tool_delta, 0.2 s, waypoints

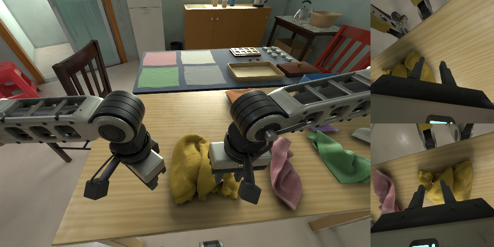R 107 361 163, 0 100 0, -100 0 -9, 40. L -96 359 160, 0 100 0, -78 0 63, 39. Base. Head -6 46. Camera 1237, 0 72 70, 100 0 0

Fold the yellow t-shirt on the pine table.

R507520516500500500500 L506503501500500483500 B500500500
